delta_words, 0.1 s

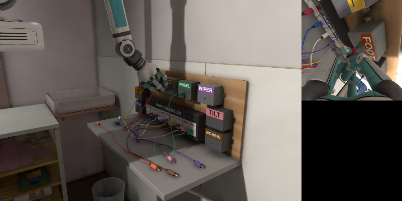R 47 186 991, 61 73 30, 62 -21 -76, 12, tips 0 -13 148, -20 6 98, 10 13 147, -6 11 145, 10 3 129. Base. Camera 415, 0 24 97, 100 2 0

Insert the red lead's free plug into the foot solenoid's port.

R right 2 tipaway 1 ccw 2 tipright 1 close 12t500509494i500500500m500500500r504489494l500500500 B500500500
